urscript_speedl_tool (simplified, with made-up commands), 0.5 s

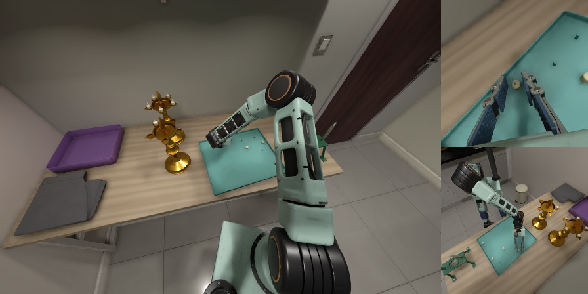R 40 683 616, 22 71 67, 95 0 -31, 31. Base. Camera 1504, 0 78 62, 100 0 0

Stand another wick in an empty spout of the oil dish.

speedl(in_tool([-0.004, 0.001, 0.005, 0.00, 0.00, 0.00]), a=5)
rq_move(229)
set_base([0.000, 0.000, 0.000])
